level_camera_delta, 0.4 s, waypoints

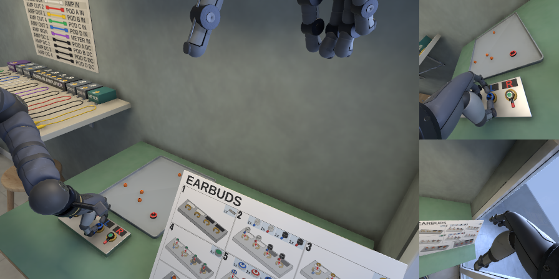R 47 36 234, 0 100 0, 93 0 37, 96, tips 15 -12 123, 21 106 124, 4 106 125, -13 107 122, -28 104 102. L -274 594 529, 0 100 0, -21 0 -98, 8, tips 17 -31 107, 19 -62 108, 6 -45 63, -10 -43 56, -22 -42 51. Base. Camera 618, 3 49 87, 100 -6 0

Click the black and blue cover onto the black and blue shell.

R500500500 L500500500500500500499t500501500i500500500m500500500r500500500l501500501 B500500500
